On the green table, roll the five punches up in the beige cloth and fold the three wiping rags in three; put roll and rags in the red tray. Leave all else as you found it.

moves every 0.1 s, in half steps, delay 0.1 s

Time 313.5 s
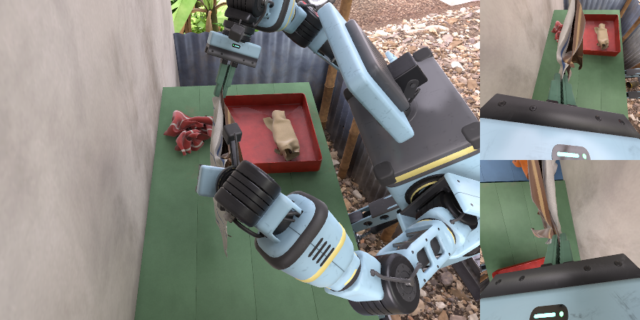C548 R484647432472584455406466495004e541641507 L488649374478567571596526505002e557663326

hold
hold
hold
hold
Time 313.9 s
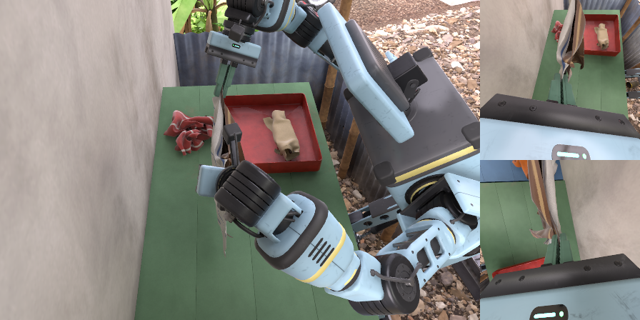C548 R484647432472584455406466495004e541641507 L488649374478567571596526505002e557663326

hold
hold
hold
hold
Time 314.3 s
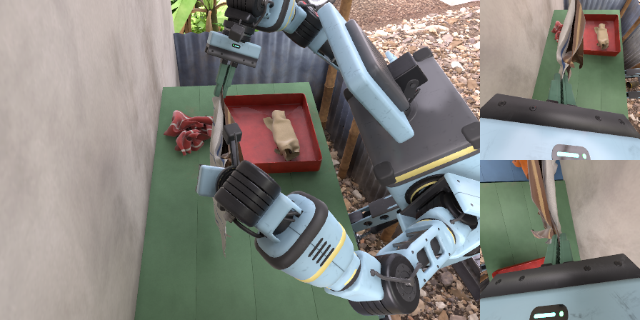C548 R484647432472584455406466495004e541641507 L488649374478567571596526505002e557663326

hold
hold
hold
hold
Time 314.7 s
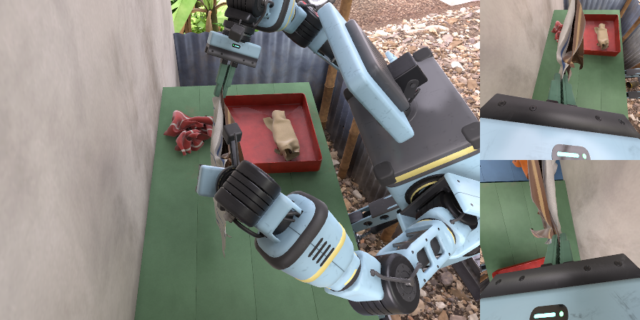C548 R484647432472584455406466495004e541641507 L488649374478567571596526505002e557663326

hold
hold
hold
hold
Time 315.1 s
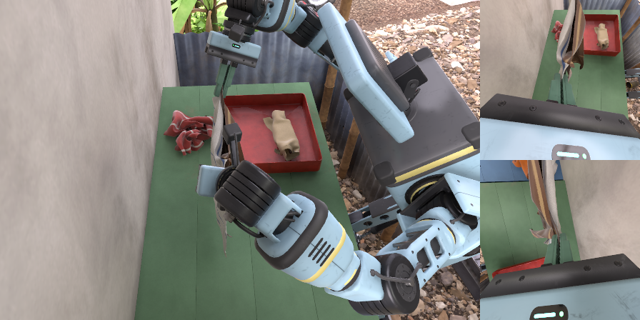C548 R484647432472584455406466495004e541641507 L488649374478567571596526505002e557663326

hold
hold
hold
hold
R516504507498498496500 L516500503500500498500
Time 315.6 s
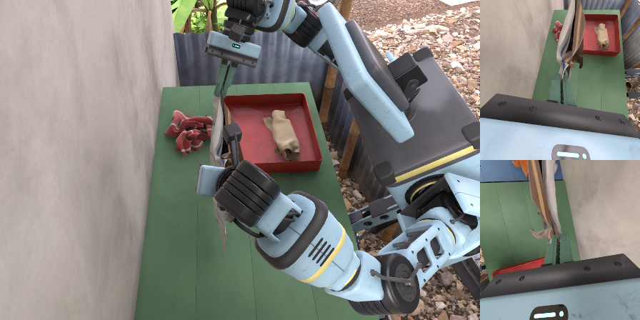C548 R484647432472584455406466495004e541641507 L488649374478567571596526505002e557663326

R533508512494498490500 L534502508502500494500
R549512516493498486500 L549504512502502492500
R557514519491496484500 L557504515502502490500
R561516521491496482500 L561504515505502488500
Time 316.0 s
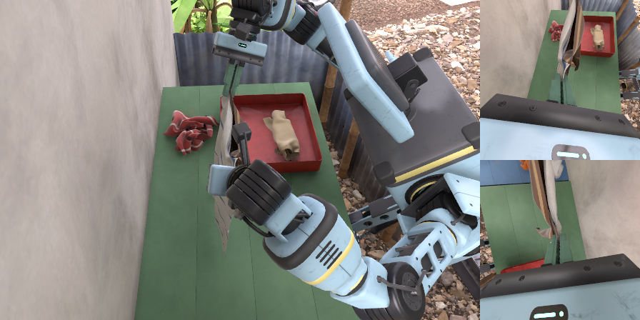C548 R493648434479584451404473496004e541643517 L496650377481567572598522505002e561666321

R563516521491496480500 L563506515505502488500e529512469
R565518519493496480500e488536543 L565508515503502488500
R563518517493498482500e484540535 L563506513503500486500
R561518515493498482500e494530538 L564510511503500486500
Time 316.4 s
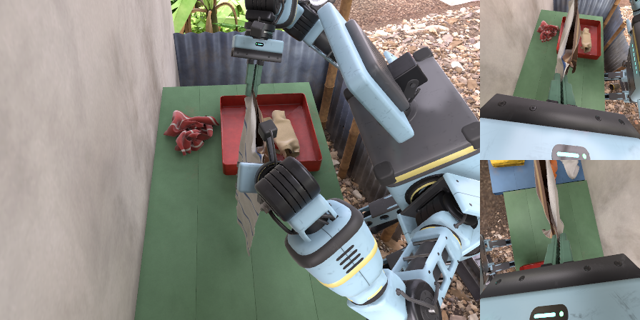C548 R506652438491583445401486495004e539650527 L509651380487567573599513506002e567668315

R563518513495498482500 L566510509501502486500
R567518513497498482500 L568512507501502484500
R570520511495498482500 L568514507501500482500
R564522511495498484500 L564516507501500484500
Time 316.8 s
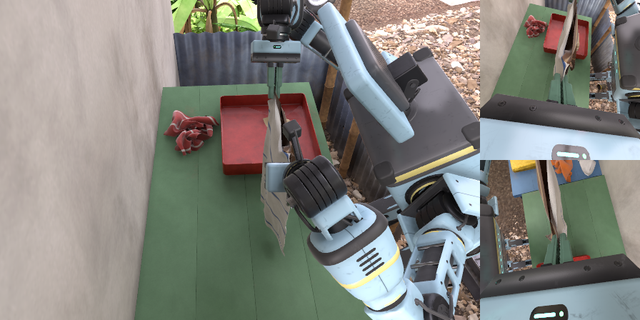C548 R521656441502581441400498495004e540654535 L524654383495567574600502506002e573671310

R556522511497500486500 L558518507501502486500
R542524508499500488500 L544518504501502488500
R528524503498500492500 L528520501500500492500e521508487
R508528502500498496500 L508524500e517510489
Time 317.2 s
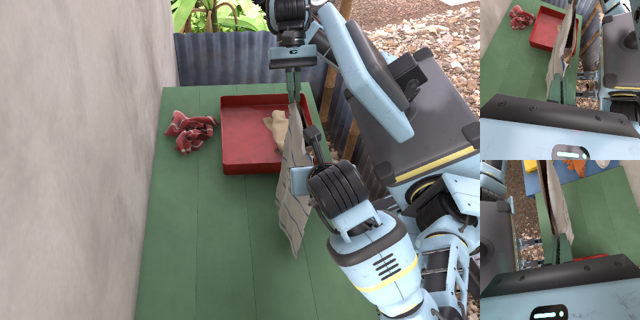C548 R532661443509579439400507495004e540658541 L535658384501567574600493505002e578674307

R492530502502498498500 L492526500500500498500e506510494
R478534501506500498500 L478532499
R472536499508500498500 L470536497
R464538498508500500500 L464538496498500500500
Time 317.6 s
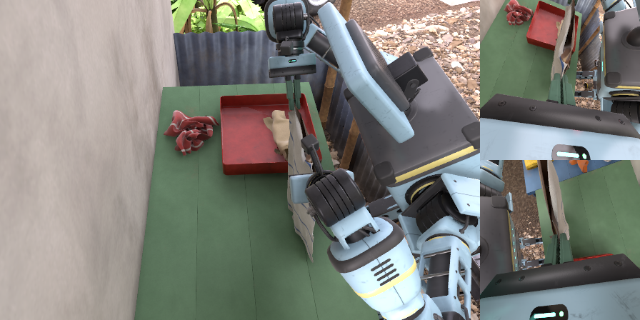C548 R529668443510580441401509495004e538661540 L533665385502567574599491505002e578677306

R458540498508500500500 L460540496
R456542498510498500500e491508488 L456542498498500500500
R456540498510498500500 L456542498498500500500
R456540498510500502500 L456542496498500500500
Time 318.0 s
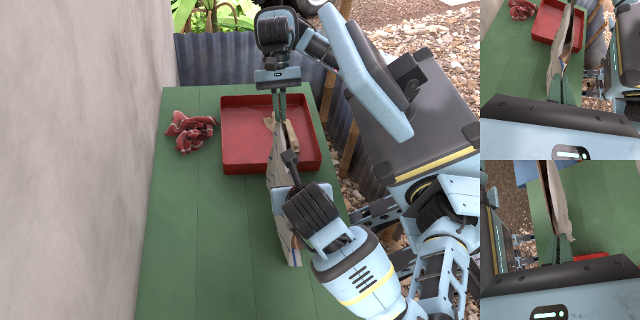C548 R521677442511584447401509494004e536664537 L524674384502568573599491505002e574680307

R460538498508500502500 L460540496498500500500
R476522501504500500500 L476524499
R492508502 L492506500
hold
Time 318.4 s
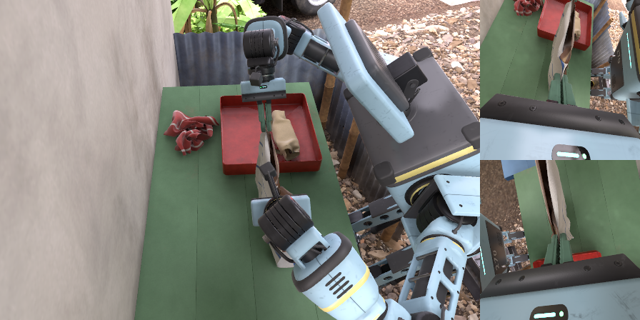C548 R514683442510586450401508495004e534666535 L517680384502569572599491505002e572681308

hold
hold
hold
hold
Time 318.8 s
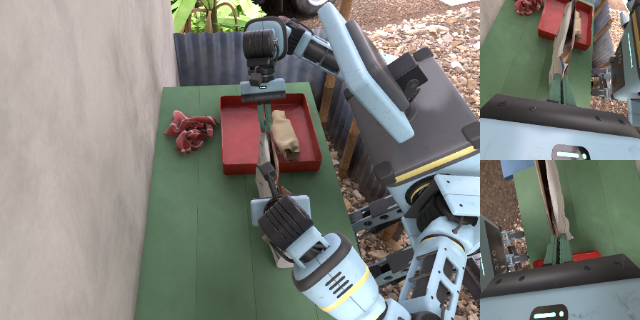C548 R514683442510586450400508495004e534666535 L517680383502569572599491505002e572681308

hold
R484516499504500500500 L484518497e498498502
R466534498506500500500 L466536496498500500500
R456544496506498500500 L458542496498500502500
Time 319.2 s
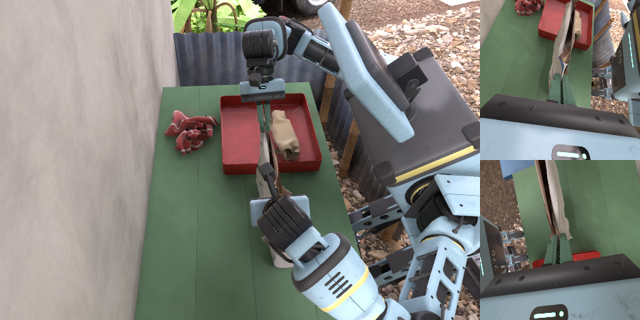C548 R512686442510587452400508495004e533667534 L515683383502569572599491505002e571682309

R456544498506500502500 L458540498
R458542498506500504500 L458540498498500502500
R456540496506500504500 L458542496498500504500
R454544496506500504500 L454544496
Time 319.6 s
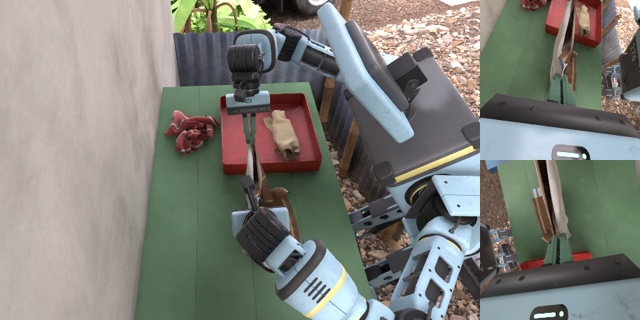C548 R502695441508589456400507494004e531671529 L505692383502571571600493505002e566685311

R454544496504500504500 L454542496500498504500
R454544498504500504500 L456542496498500504500
R454542496506500504500 L456542496498500504500e483506513
R454542496506500504500 L454542496500500504500e481506515
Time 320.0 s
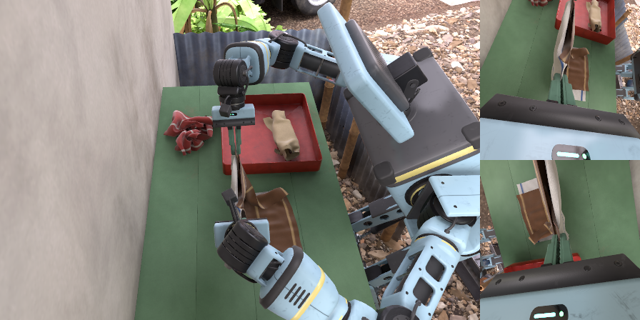C548 R492705440506591459400504494004e528675525 L496702382500571570600495505002e562688314

R454542496504500506500 L454540494500498506500e481514515
R454540496504500506500 L456542496498498506500
R456540496504500504500 L456540496498500506500
R454542496504502506500 L454542496498500504500
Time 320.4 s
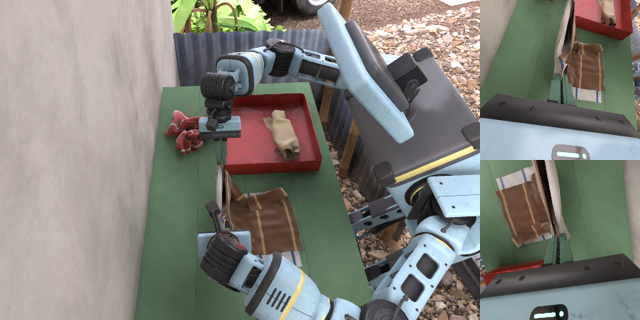C548 R482714439503592462400501494004e526678519 L486711381497572570600499505002e557691319

R452544496504502506500 L452542496498500504500
R452544498504500506500 L450546496498500506500
R450546496504500508500 L448546496498498508500
R448546496504500508500 L446546495498498508500
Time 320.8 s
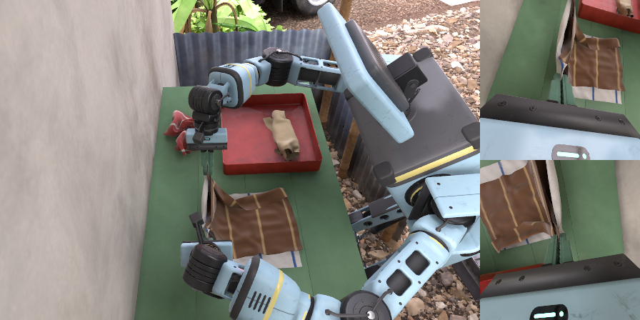C548 R472724438499593464400497494004e525683512 L475721380494573569600503505002e551695325

R450544496504500508500 L446546495498500508500e472510539
R452544496504502508500 L448544496498500508500e472506541
R452544496504502508500 L450540496498498508500
R456540496502500508500 L454538496498498508500
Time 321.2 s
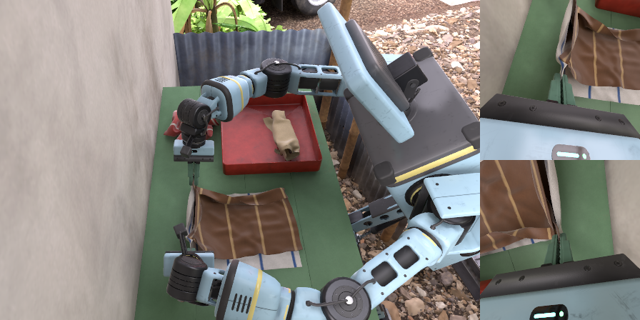C548 R461734437494594467400492495004e524687502 L463731378490573567600509505002e544697334

R460534496502500508500 L458536496498500508500
R466528496502500508500 L464530496498500506500
R472524499502500506500 L472524497498498504500
R484514499 L484514497
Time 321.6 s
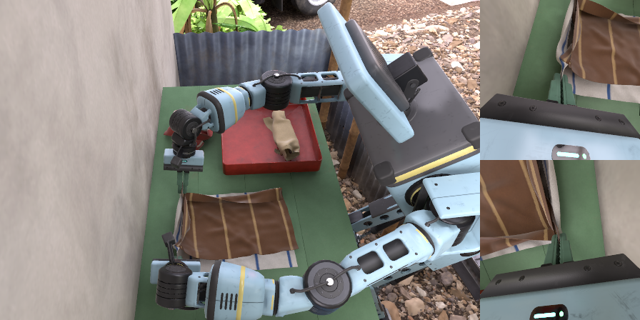C548 R453742436489594468401487494004e525691493 L455738378487573567599513505002e539699345

L494504500
hold
hold
hold
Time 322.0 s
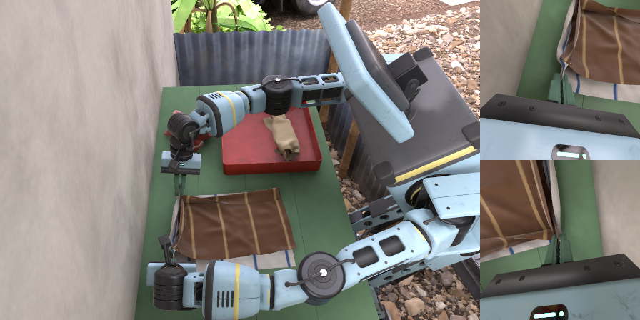C548 R452743436489594468401486494004e525691492 L454739378486574566599514505002e538699346

hold
R498504500502502502510
R496508502504502504511
R494510502504500504500
R496512500502500506506
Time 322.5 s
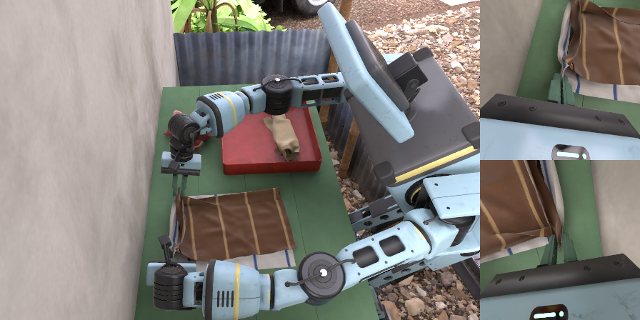C548 R451744436486594470401484495015e525691492 L453739378486574566599514506002e538699346

R496510500502500508500
R492508504502500508500
R488502501502500510500
R484500501501500514503
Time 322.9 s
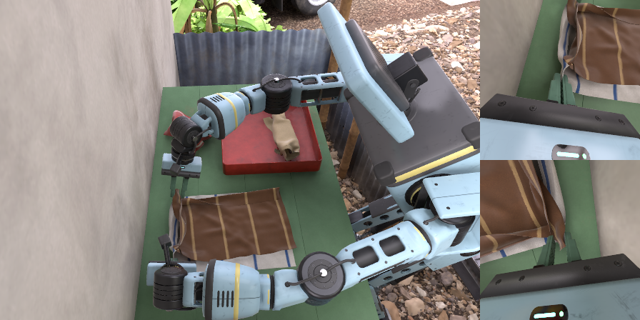C548 R450746437481594471402479495021e525692495 L454739378486574566599514506002e538699346

R478498501499500516500
R476498501499500516500
R476498503499500516500
R478496503499500514500
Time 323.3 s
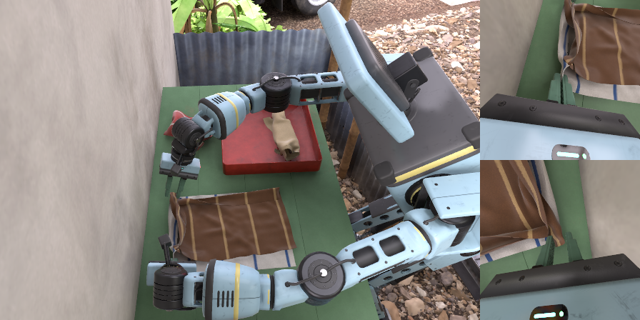C548 R445746437470591471406467494024e525692497 L453739378486574566599514506002e538699346

R482490507500500510500
R484482509500500508500
R487472515
R493464520500500502503
